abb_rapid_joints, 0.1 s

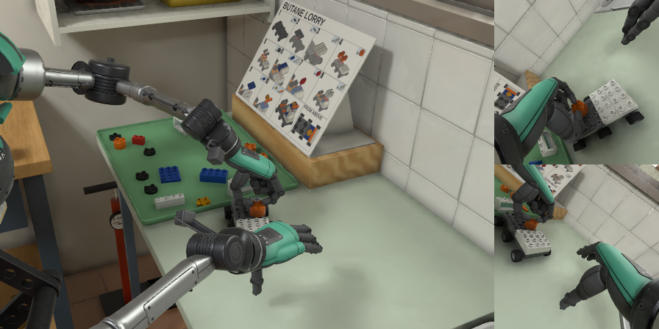R joints 65 55 -73 105 -127 28 -153, 567 -95 65, 26 29 -92, 77 52 38, 96, tips 15 -12 123, 21 106 124, 4 106 125, -13 107 122, -28 104 102. L joints 71 40 -73 103 40 -73 61, 562 99 56, 2 -1 -100, -100 4 -2, 8, tips 17 -31 106, 18 -62 108, 6 -44 68, -10 -42 60, -22 -40 54. Torso joints 267. Base. Camera 391 -802 674, 14 86 -49, 99 -16 1
T_ROB_R: MoveAbsJ [65.0,54.9,-73.3,105.4,-127.3,28.2,-153.0], vmax, fine, tool0;
T_ROB_R: g_MoveTo 96.0;
T_ROB_R: Set_thumb [15.0,-12.0,123.1];
T_ROB_R: Set_index [21.1,105.7,124.2];
T_ROB_R: Set_middle [4.0,106.4,125.3];
T_ROB_R: Set_ring [-12.5,106.7,121.6];
T_ROB_R: Set_little [-28.1,104.4,102.2];
T_ROB_L: MoveAbsJ [71.2,40.0,-73.2,102.5,39.8,-73.4,60.6], vmax, fine, tool0;
T_ROB_L: g_MoveTo 7.7;
T_ROB_L: Set_thumb [17.3,-30.6,106.4];
T_ROB_L: Set_index [17.8,-62.3,107.9];
T_ROB_L: Set_middle [6.1,-44.3,67.8];
T_ROB_L: Set_ring [-9.6,-41.6,60.5];
T_ROB_L: Set_little [-21.6,-40.1,54.3];
Set_torso [266.8];
Set_base [0.0,0.0,0.0];

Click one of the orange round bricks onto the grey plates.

T_ROB_R: MoveAbsJ [65.2,54.6,-73.4,105.0,-127.0,28.1,-153.3], vmax, fine, tool0;
T_ROB_R: Set_ring [-12.6,106.7,121.6];
T_ROB_L: MoveAbsJ [70.2,39.8,-73.7,101.7,38.9,-72.4,60.8], vmax, fine, tool0;
T_ROB_L: g_MoveTo 4.1;
T_ROB_L: Set_thumb [17.3,-32.8,105.5];
T_ROB_L: Set_index [17.8,-58.8,106.5];
T_ROB_L: Set_middle [6.1,-44.3,68.0];
T_ROB_L: Set_ring [-9.7,-41.6,60.6];
T_ROB_L: Set_little [-21.3,-40.0,54.2];
